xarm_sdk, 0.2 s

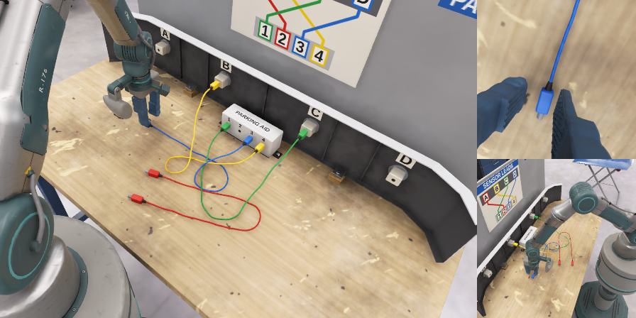R 530 289 855, 1 0 -100, -99 -13 -1, 33. Base. Camera 27 -359 1594, 57 35 -75, 60 -80 9
arm.set_servo_cartesian([530.1, 288.6, 855.3, -179.6, 0.0, -82.5])
arm.set_gripper_position(309)
base.move(0.0, 0.0, 0.0)

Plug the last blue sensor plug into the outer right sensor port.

arm.set_servo_cartesian([530.4, 288.1, 840.7, -179.7, 0.4, -82.6])
base.move(-0.1, 0.0, 0.0)
